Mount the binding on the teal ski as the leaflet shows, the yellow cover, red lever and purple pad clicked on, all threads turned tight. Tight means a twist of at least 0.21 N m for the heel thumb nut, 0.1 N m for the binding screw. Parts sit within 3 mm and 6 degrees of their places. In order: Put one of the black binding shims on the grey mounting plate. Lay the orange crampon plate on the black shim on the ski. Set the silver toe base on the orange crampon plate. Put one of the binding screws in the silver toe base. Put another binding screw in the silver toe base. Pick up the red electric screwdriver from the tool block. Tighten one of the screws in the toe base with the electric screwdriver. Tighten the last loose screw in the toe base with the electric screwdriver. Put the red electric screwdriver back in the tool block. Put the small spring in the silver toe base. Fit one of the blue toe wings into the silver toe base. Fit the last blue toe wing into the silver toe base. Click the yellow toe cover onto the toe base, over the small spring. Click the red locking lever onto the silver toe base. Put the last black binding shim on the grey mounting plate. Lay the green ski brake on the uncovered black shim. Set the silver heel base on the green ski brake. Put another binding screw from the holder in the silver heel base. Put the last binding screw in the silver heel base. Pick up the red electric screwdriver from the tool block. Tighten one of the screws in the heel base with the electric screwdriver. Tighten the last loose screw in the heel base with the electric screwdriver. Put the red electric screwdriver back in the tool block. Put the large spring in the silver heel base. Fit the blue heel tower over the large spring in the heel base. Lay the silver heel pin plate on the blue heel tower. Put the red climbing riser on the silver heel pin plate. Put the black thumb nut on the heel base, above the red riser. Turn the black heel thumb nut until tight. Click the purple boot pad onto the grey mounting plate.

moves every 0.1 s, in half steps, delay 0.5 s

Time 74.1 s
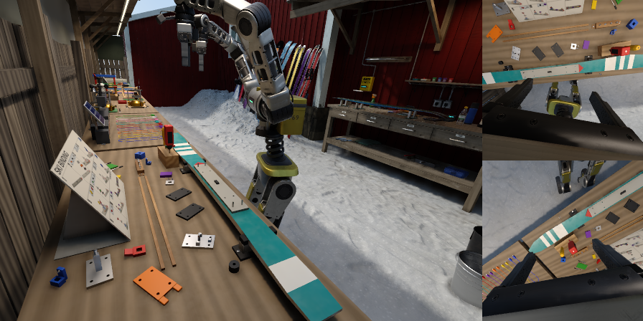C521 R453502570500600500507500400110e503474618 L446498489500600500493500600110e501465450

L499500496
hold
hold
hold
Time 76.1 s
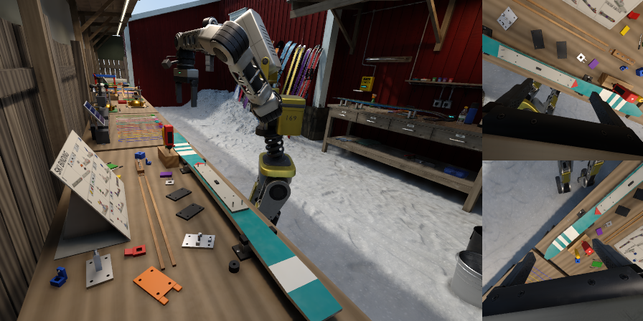C521 R460502580500600500494500400110e513474622 L448536481500600500432500573110e490482423

L512598450500430500500e517582458
L512598450500430500500e525578460
L514598450500430500500e530576466
L513600448500430500500e533570474
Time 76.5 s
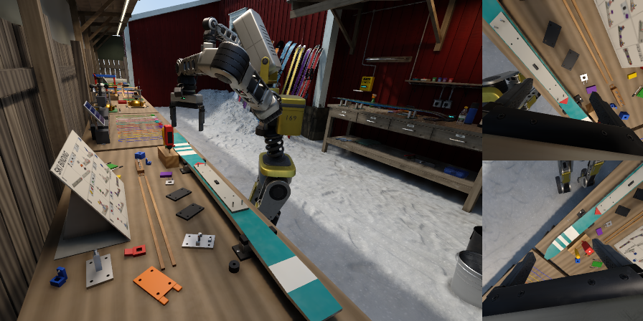C521 R460502580500600500494500400110e513474622 L450558470500600500404500529110e491496411

L513602446500432500500e541560475
L513604446500434500500e538554481
L513600446498438500500
L512586452498448500500
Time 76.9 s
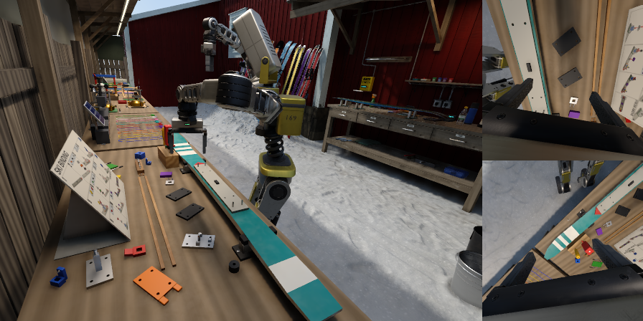C521 R460502580500600500494500400110e513473622 L453582458500600500404500472110e496517400

L511570460500460502500
L506548471500474502500
L503528479500484500500
L501512490
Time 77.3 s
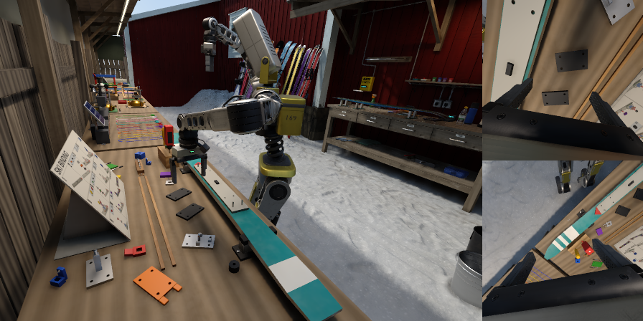C521 R460502580500600500494500400110e513473622 L456601448500600500425501434110e502526396

L502504498
hold
hold
L500512498
